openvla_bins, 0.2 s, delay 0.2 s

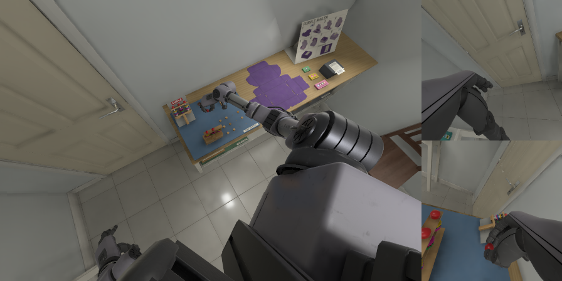R -19 -194 965, 0 31 95, -100 -1 0, 10, tips 15 34 124, 22 60 124, 5 59 125, -12 43 56, -28 40 51. L -346 392 603, 0 31 95, 86 49 -16, 96, tips 15 12 123, 26 -105 124, 5 -106 125, -16 -106 122, -40 -102 103. Base. Camera 1861, 0 -31 -95

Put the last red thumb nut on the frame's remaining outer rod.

128 128 128 128 128 128 0 128 128 128 128 128 128 128 128 128 128 128 128 128 128 128 128 128 128 128 128 128 255 128 128 128 128 128 128 128 128 128 128 128 128 128 128 128 128 127 128
